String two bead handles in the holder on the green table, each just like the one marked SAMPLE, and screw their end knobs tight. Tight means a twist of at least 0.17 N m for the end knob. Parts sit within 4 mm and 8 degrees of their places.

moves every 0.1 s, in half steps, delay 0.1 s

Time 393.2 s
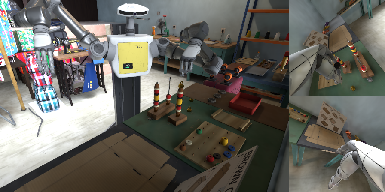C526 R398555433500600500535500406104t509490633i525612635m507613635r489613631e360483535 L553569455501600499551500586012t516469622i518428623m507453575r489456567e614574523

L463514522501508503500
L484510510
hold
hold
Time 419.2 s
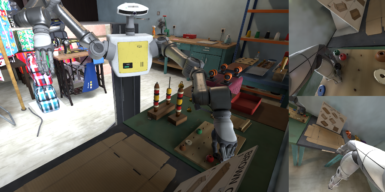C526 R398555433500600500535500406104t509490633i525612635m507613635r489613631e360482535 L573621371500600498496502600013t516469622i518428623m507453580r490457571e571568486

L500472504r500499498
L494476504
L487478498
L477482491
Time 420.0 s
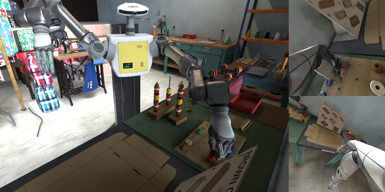C526 R398555433500600500535500406104t509490633i525612635m507613635r489613631e360482535 L567615368500600499496501600013t516469622i518428623m507453576r490456567e564564482

L491506500
L498508504
L503510508
L501506507
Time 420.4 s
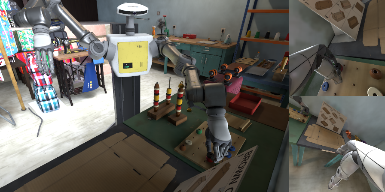C526 R398555433500600500535500406104t509490633i525612635m507613635r489613631e360482535 L565616366500600499496501600013t516469622i518428623m507453576r490456567e557563480

L501504507
hold
hold
hold
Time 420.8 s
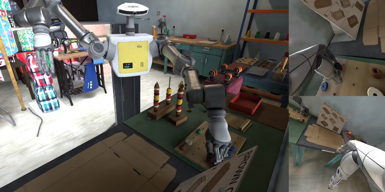C526 R398555433500600500535500406104t509490633i525612635m507613635r489613631e360482535 L565617366500600499496501600013t516469622i518428623m507453576r490456567e556563480

hold
hold
L500498509
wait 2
L501498507
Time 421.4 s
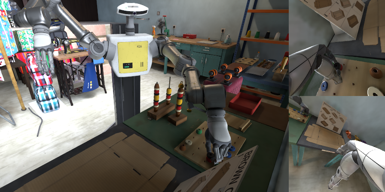C526 R398555433500600500535500406104t509490633i525612635m507613635r489613631e360482535 L565617366500600499496501600013t516469622i518428623m507453576r490456567e558564481

hold
L499496506
L501482507
L502462510500502500500
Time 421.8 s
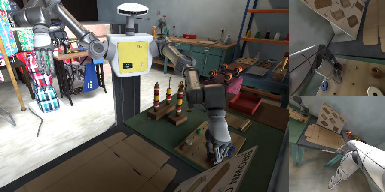C526 R398555433500600500535500406104t509490633i525612635m507613635r489613631e360482535 L565617366500600499496501600013t516469622i518428623m507453576r490456567e558563480

L505436518500506500500
L510418529499510502500e576468523
L517406548499514502500e598466536
L523402562500516500500
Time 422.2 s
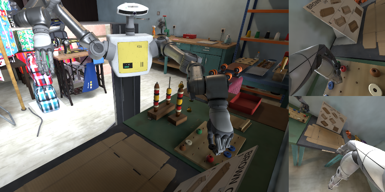C526 R398555433500600500535500406104t509490633i525612635m507613635r489613631e360482535 L566606369500600499500501600013t516469622i518428623m507453576r490456567e568560483

L524404574502518501500
L522408579502518501500
L519414585501518503500
L518418588503518504500
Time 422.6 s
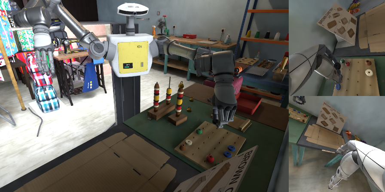C526 R398555433500600500535500406104t509490633i525612635m507613635r489613631e360483535 L570589380501600498510502600013t516469622i518428623m507453576r490456567e589554494

L515424594504518502500
L509430597504516502500t499498500i500502500m500500499r500500499e559468557
L502436603504516502500t499498500
L494440606504518502500t499498500
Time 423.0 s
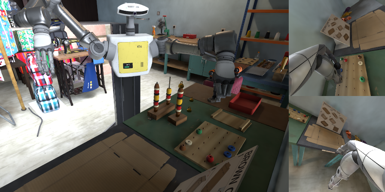C526 R398555433500600500535500406104t509490633i525612635m507613635r489613631e360483535 L573572401501600498523502597013t516469622i518428623m507453576r490456567e604548507

L484450608504518502500t499498500i501503499
L477458609504518502500t499498499
L467470611504518502500t499498499
L456480610504518502500t499498499
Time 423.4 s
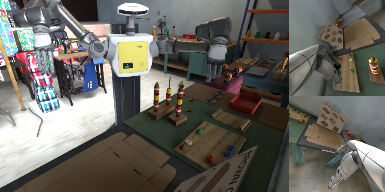C526 R398555433500600500535500406104t509490633i525612635m507613635r489613631e360483535 L570561422501600498534502594013t516470622i518429623m507453575r490456567e615544520

L446494607504518502500t499498499e527490551
L438508601504516502500t499498500
L433520594504516502500t499498500
L427530587504518502500t499498500
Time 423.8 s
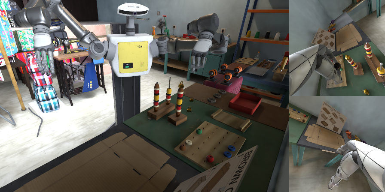C526 R398555433500600500535500406104t509490633i525612635m507613635r489613631e360483535 L559560444501600498545501589013t516470622i518429623m507453575r490456567e621543532

L431540575504518502500t499497499
L437542561504514502500t499497499
L453536542501510503500t499497499
L470526526501508503500t499497500
